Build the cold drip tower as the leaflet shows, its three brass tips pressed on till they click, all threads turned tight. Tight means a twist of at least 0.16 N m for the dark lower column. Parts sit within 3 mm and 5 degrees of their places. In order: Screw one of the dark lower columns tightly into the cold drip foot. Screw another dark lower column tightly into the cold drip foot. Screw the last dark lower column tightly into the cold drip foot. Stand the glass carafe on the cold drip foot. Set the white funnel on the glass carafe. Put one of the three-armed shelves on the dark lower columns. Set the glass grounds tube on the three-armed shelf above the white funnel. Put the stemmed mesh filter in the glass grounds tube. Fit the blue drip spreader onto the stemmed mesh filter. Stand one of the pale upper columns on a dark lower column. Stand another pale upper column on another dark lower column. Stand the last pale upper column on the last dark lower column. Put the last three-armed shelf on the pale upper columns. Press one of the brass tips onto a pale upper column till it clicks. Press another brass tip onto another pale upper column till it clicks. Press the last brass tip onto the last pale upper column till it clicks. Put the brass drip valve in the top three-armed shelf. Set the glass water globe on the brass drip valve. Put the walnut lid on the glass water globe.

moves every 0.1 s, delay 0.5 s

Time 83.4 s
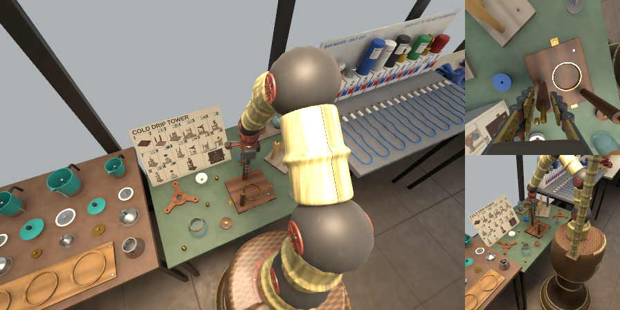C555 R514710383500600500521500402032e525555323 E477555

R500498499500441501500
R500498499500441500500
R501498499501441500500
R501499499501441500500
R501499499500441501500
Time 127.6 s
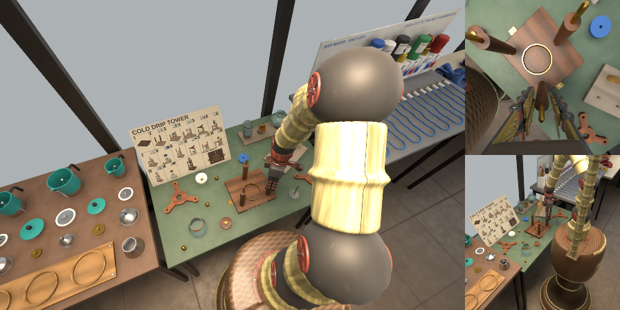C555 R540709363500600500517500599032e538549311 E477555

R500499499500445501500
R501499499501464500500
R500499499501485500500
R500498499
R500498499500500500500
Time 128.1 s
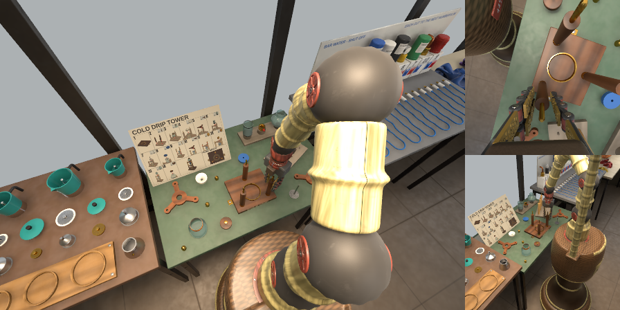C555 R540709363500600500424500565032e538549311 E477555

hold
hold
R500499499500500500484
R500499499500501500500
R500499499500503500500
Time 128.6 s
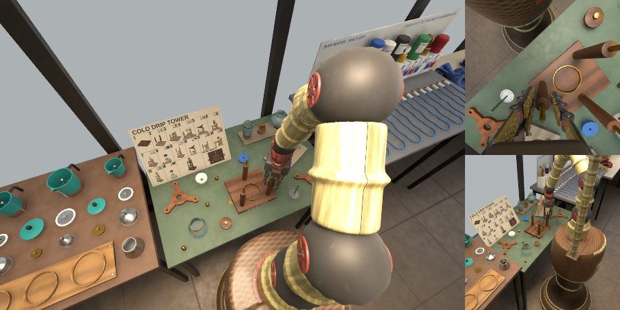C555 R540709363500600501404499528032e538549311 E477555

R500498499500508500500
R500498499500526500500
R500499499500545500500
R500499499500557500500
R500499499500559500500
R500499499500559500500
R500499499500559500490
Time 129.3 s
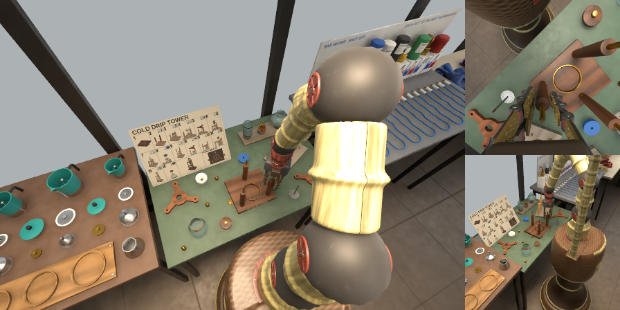C555 R540710363500600500405500532030e538549311 E477555

R500499499500560500500
R499499500500560500500
R499499500500559500500
R499499500500559501500
R500499500500559501500
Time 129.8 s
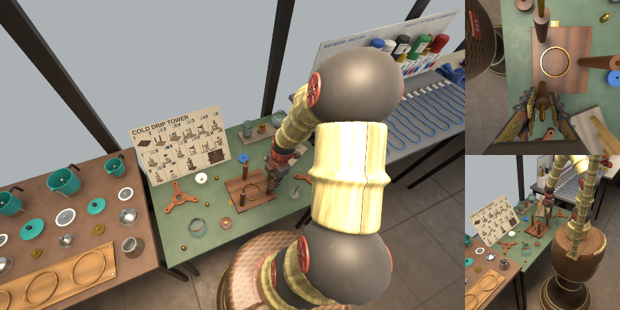C555 R540709363500600501467499595023e538549311 E477555

R500499500500559500500
R500499501500559500500
R500499501500560500500
R500499501501560500500
R500499501501559500500
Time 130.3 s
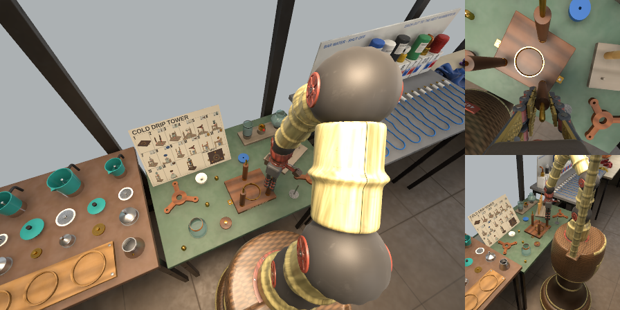C555 R540710363500600500565500576023e537549312 E477555

R500499501501559500500
R501499501500559500500
R501499501500560500500
R501499501500560500500
R501499501500559499500
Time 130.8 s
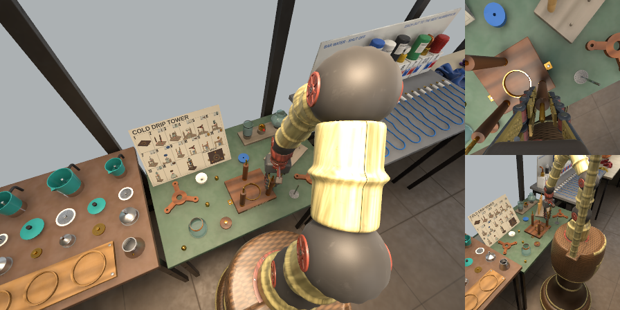C555 R540710363500600500599500483023e538549312 E477555

R501499500500559499500
R501499500500559499500
R501499500500559500500
R501499500500559500500
R501499500500560500500
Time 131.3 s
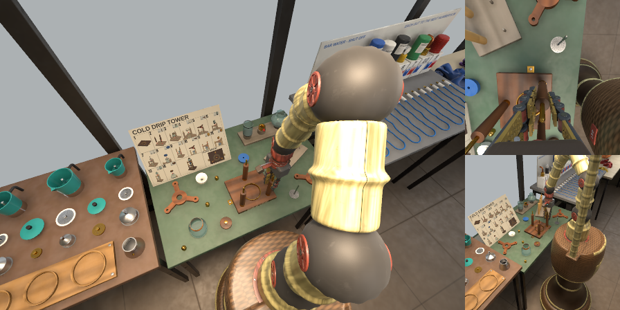C555 R540710363499600500535500406023e538549312 E477555

R501499500500560500500
R501499499500556500500
R501499499500536500500
R501499499500515500500
hold
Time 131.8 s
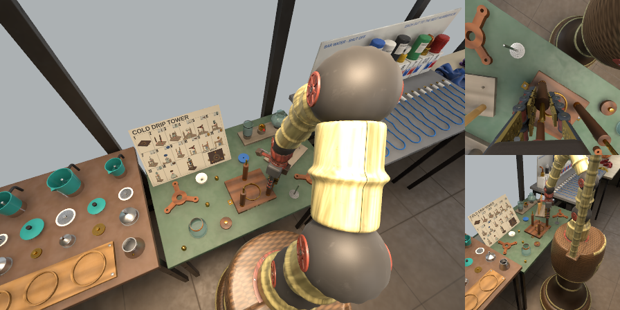C555 R540710363500600500438500421023e538549312 E477555

hold
R501499499500499500510
R501499499500499500509
R501499499500497500500
R501499499500492500500
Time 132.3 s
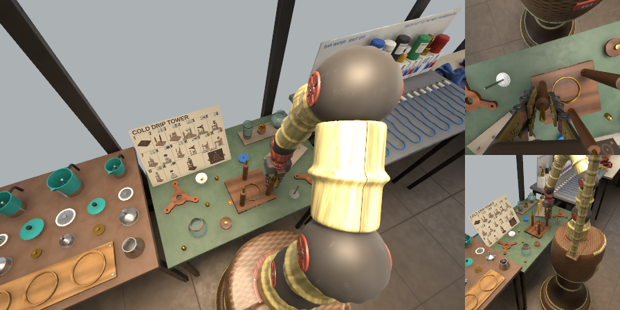C555 R540710363500600501401500484023e538549312 E477555

R501499499500475500500
R500499499500457500500
R500498499500446500500
R500498499500444500500
R500498499500444500500
R500499499500444500500
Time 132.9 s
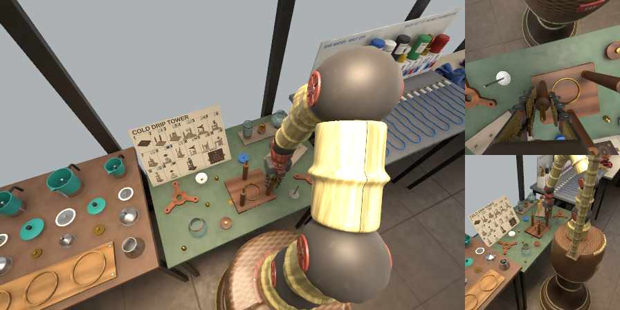C555 R540710363500600501403500476028e538549312 E477555

R500499499500444500500
R500499499500444500500
R500499499500444500500
R500499499500444500500
R500498499500444501500
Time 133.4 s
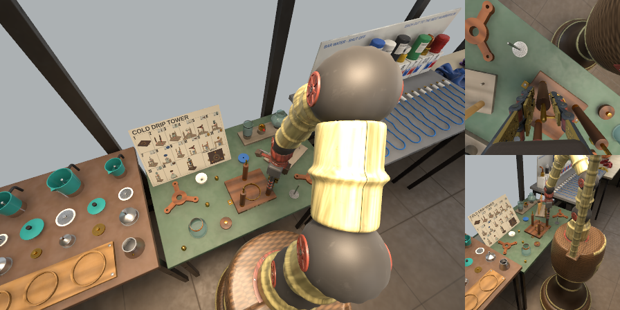C555 R540710363500600500461500408032e538549312 E477555

R500498499500444501500
R501498499500444500500
R501499499501447500500
R500499499501466500500
R500499499500486500500
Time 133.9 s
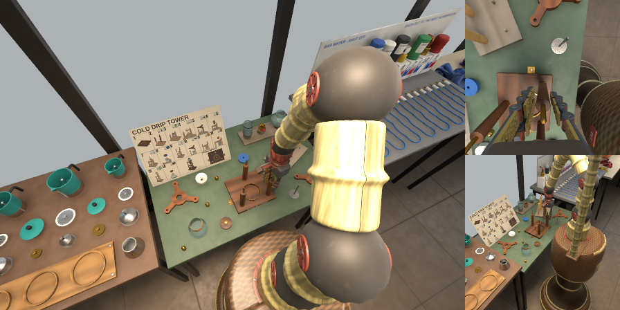C555 R540710363500600500555500417032e538550312 E477555

hold
hold
hold
R500498499500500500479
R500498498500501500500
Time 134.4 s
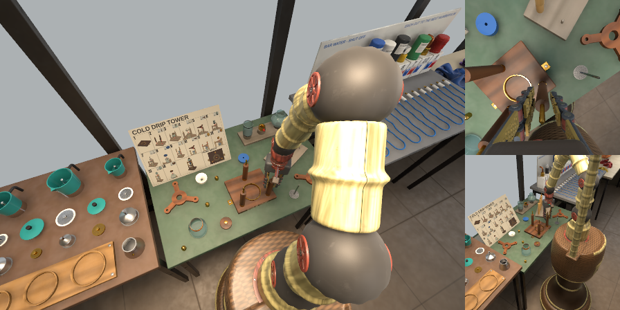C555 R540710363500600501598500480032e538549312 E477555

R500498499500503500500
R500499499500508500500
R500499499500523500500
R500499499500540500500
R500499499500549500500
R500499499500551500500
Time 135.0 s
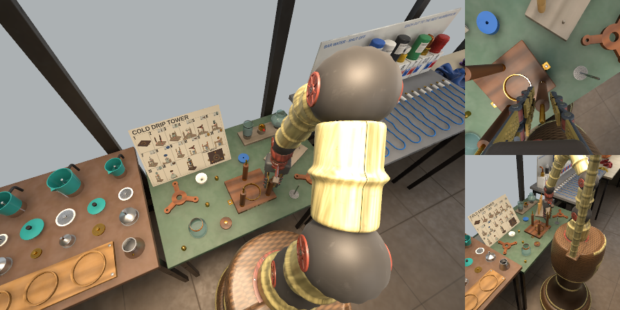C555 R540710363500600500598500480030e538549312 E477555

R500499499500551500500
R500499499500551500500
R500499500500551500500
R500499500500552500500
R500499500500552500500
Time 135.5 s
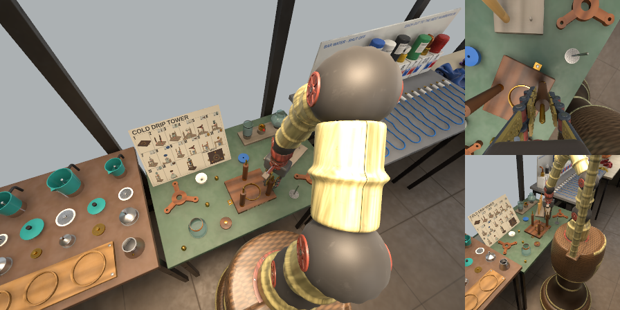C555 R540710363500600500572500431023e538550312 E477555

R500499500500550500500
R500499500500542500500
R500499500500534500500
R500499500500530500500
R500499500500527500500
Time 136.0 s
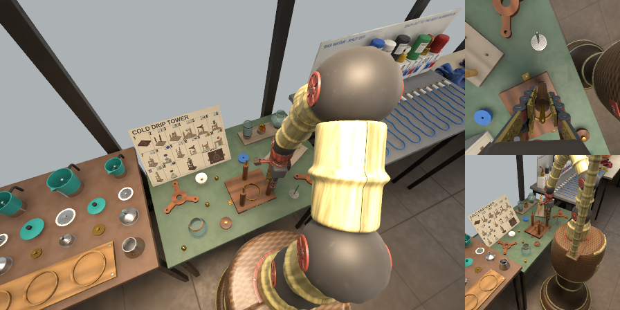C555 R540710363499600500491500400023e538549312 E477555

R500499500500518500500
R501499500500508500500
hold
hold
R500499499500500500500
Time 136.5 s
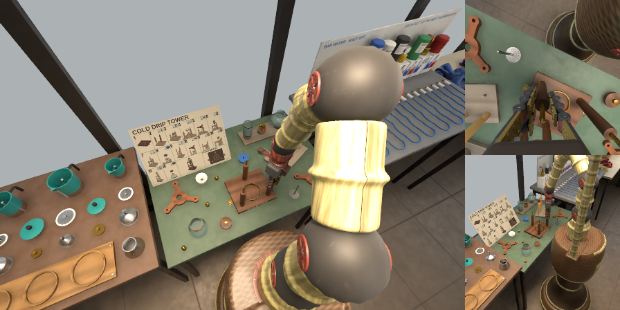C555 R540710363500600500432500427023e538549312 E477555

hold
hold
hold
R500499499500500500513
hold
hold
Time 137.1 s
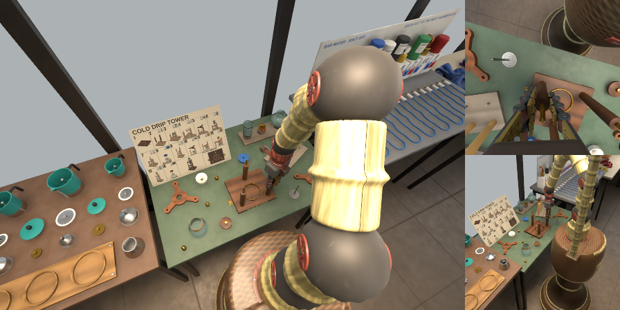C555 R540710363500600500425500434023e538549312 E477555

hold
hold
hold
hold
hold
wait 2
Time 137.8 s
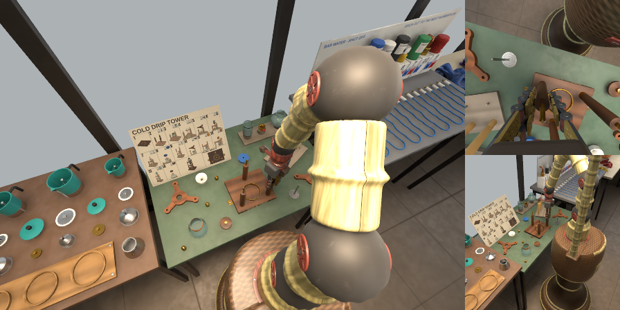C555 R540710363500600500425500434032e538549312 E477555

R501485500500500500534
R501471500
R501454500
R498448498
R487450493500498500500
R474460486500494500500
R460475479499490500500
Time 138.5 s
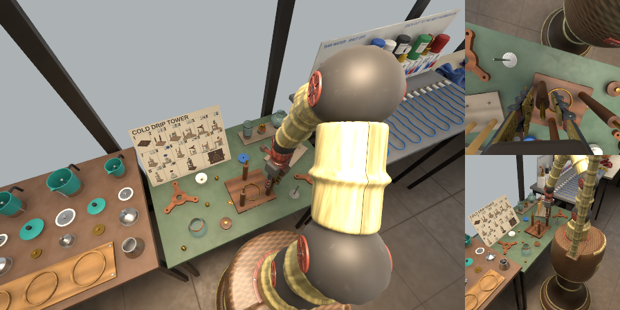C555 R540707363500600500425500434036e538549310 E477555

R451487476499488500500
R447497473499488500500
R447501473500488501500
R448504471499487501500
R449506472499487501500
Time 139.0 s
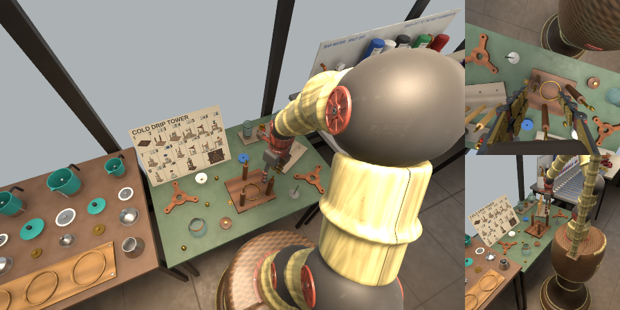C555 R534685360500600501428501431065e535539291 E477555

R449509472499488502500
R449511473499488502500
R449513473499488502500
R449515473499488502500
R451519473500488502500
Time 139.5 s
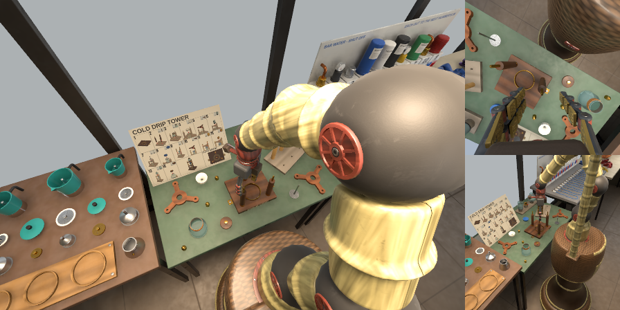C555 R507684347501600501445501417070e531537282 E477555

R453522474500488501500
R455527476499489502500
R460533478499491502500
R472535484499493502500
R484533490
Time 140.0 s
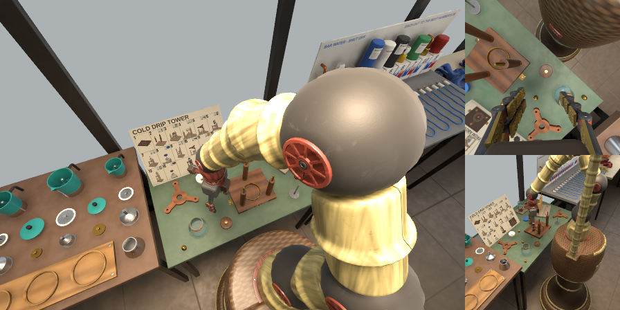C555 R481691334501600501463501407070e522539284 E477555

R493521495500498502500
R499508498500499501500
hold
hold
hold
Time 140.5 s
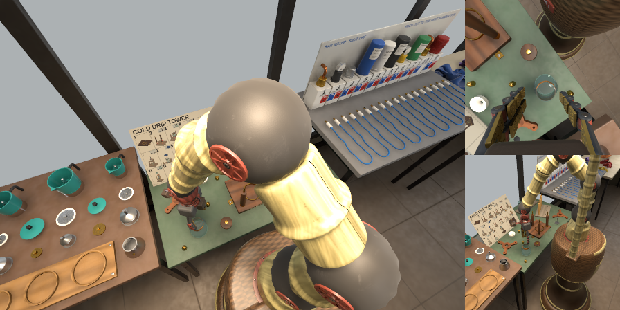C555 R462706325501600501479501402070e505546291 E477555

hold
hold
R502499500
hold
hold
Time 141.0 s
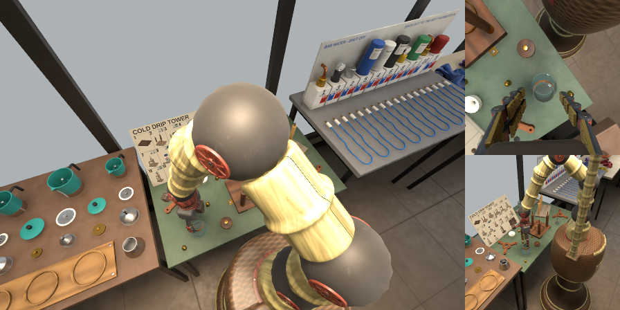C555 R461710324500600500480500402070e501549294 E477555

R501499499
hold
hold
R500509499
R499520498
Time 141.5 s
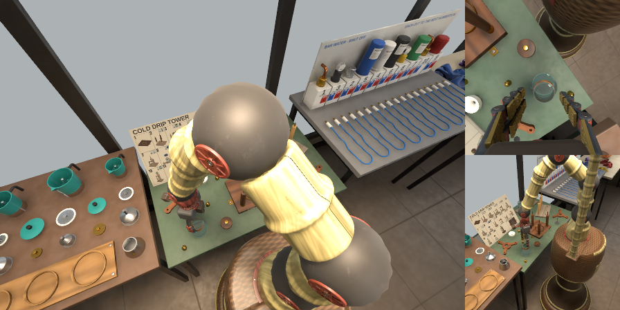C555 R461711324500600500480500402070e501549294 E477555

R499526497
R500523499
R502513499
hold
R501498500
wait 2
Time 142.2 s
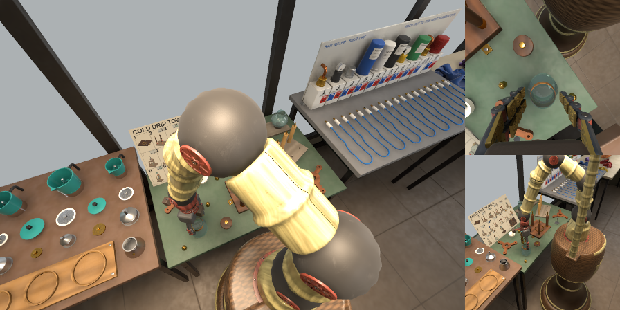C555 R460719323500600500480500402070e496554297 E477555

R501499499500500500477
R501498499
hold
hold
hold
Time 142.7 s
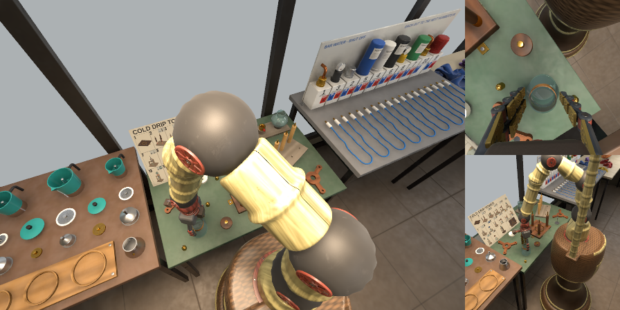C555 R460721324500600500480500402070e493556299 E477555

hold
hold
hold
R501499500500500501494
hold
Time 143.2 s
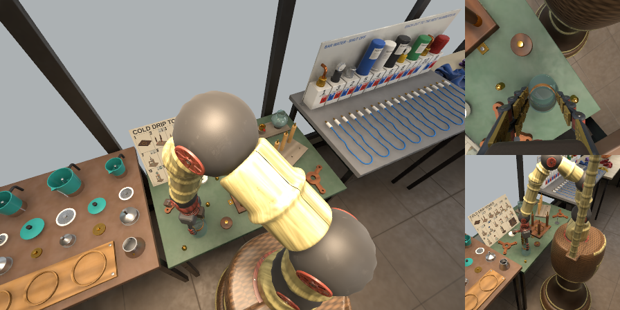C555 R460721323500600500480500402053e493556299 E477555

hold
hold
hold
hold
R504486501500501500500
R508472504500503500500
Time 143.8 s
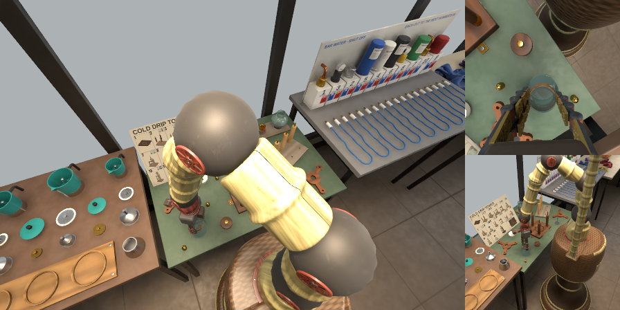C555 R460721324499600500480500402051e493556299 E477555

R515457510500506500500
R524452514500508500500
R528449520500510500500
R531450521500511499500
R532452523500512499500
R533454523500512499500
R535456525500513499500
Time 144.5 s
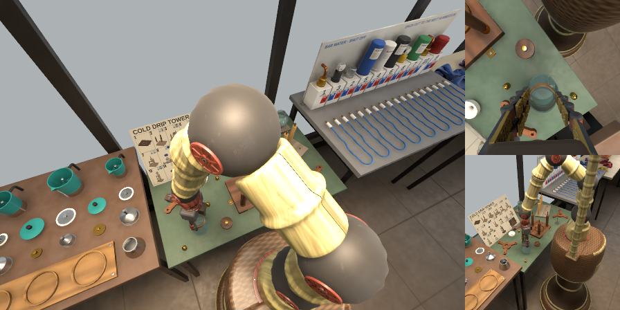C555 R464712325499600500476500403051e501550295 E477555

R537458526500513499500
R539460527501514499500
R541463528501515499500
R544469530500516499500
R546477532500516499500
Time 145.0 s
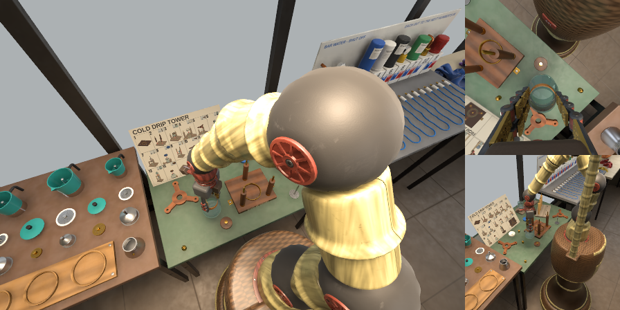C555 R478688336499600500458499409051e521539284 E477555

R547492533500517498500
R546507532501517498500
R539528526501514499500
R530543520501510499500
R520553512501507499500
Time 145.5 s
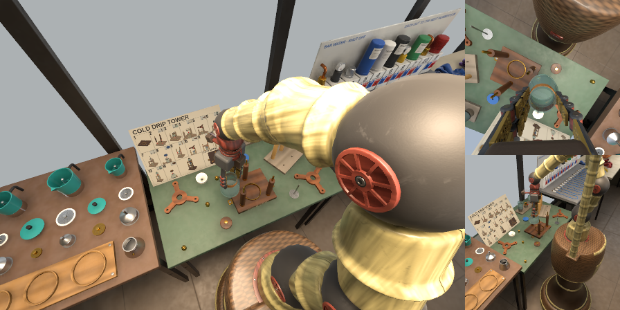C555 R498670349498600500436499423051e532534276 E477555

R513556508501505499500
R507558503
R504557500
R502551499
R501541498
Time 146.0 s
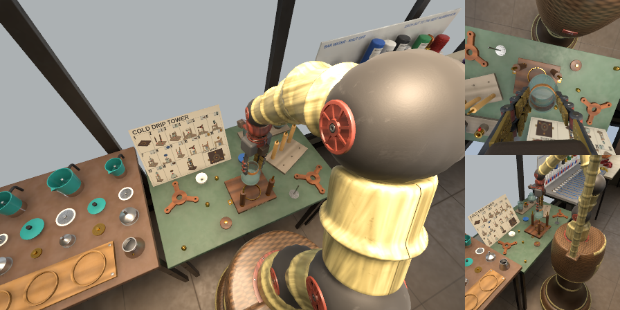C555 R517678363499600500419499441051e531537288 E477555

R500523499
R500508499
hold
hold
hold
